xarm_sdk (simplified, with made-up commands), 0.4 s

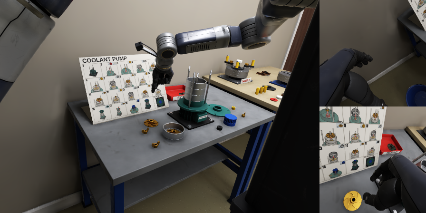R 536 -192 178, 15 14 -98, 67 -74 0, 16, tips 15 25 124, 15 69 125, 7 43 74, -10 40 66, -21 39 60. L 383 329 336, 0 0 -100, -100 0 0, 96, tips 15 12 123, 21 -106 124, 4 -106 125, -13 -107 122, -28 -104 102. Base. Camera -152 271 491, 73 -53 -43, -55 -83 8
right.set_servo_cartesian([536.2, -191.8, 177.8, 179.9, -11.8, 42.3])
right.set_gripper_position(141)
right.move_thumb(15.1, 24.9, 124.4)
right.move_index(15.0, 68.5, 125.2)
right.move_middle(6.7, 43.3, 73.6)
right.move_ring(-9.7, 40.4, 65.7)
right.move_little(-21.5, 38.7, 59.6)
left.set_servo_cartesian([382.8, 329.0, 336.2, -179.8, 0.0, -90.2])
left.set_gripper_position(850)
left.move_thumb(15.0, 12.0, 123.1)
left.move_index(21.1, -105.7, 124.2)
left.move_middle(4.0, -106.2, 125.3)
left.move_ring(-12.6, -106.9, 121.5)
left.move_little(-28.2, -104.4, 102.2)
base.move(0.0, 0.0, 0.0)

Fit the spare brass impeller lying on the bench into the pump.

right.set_servo_cartesian([536.0, -188.9, 76.4, 179.8, -11.9, 42.3])
right.set_gripper_position(136)
right.move_thumb(15.6, 25.1, 124.4)
right.move_index(14.8, 68.3, 125.2)
right.move_middle(6.6, 42.8, 73.2)
right.move_ring(-9.7, 40.7, 65.2)
right.move_little(-21.2, 38.7, 59.0)
left.set_servo_cartesian([382.8, 329.3, 336.1, -179.9, 0.0, -90.2])
base.move(0.0, -0.1, 0.0)
